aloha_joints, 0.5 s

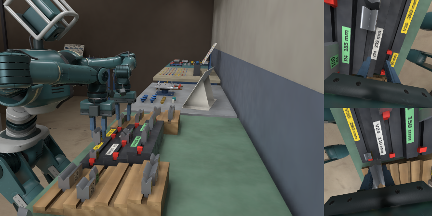R joints 113 55 -109 130 -81 82 -18, 344 -199 137, 0 -1 -100, 100 0 0, 26. L joints 98 36 -97 122 -86 84 -6, 357 98 117, 0 -1 -100, -100 1 0, 40. Torso joints 342. Base. Camera 665 -1099 470, -11 96 -24, 99 11 3
[1.704, 0.636, -1.685, 2.124, -1.501, 1.472, -0.103, 0.36, 1.967, 0.963, -1.905, 2.261, -1.406, 1.433, -0.318, 0.24, 0.342, 0.000, 0.000, 0.000]

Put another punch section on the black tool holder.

[1.721, 1.102, -1.760, 2.360, -1.562, 1.480, -0.331, 0.36, 1.909, 0.737, -1.913, 2.307, -1.462, 1.331, -0.061, 0.14, 0.341, 0.000, 0.000, 0.000]
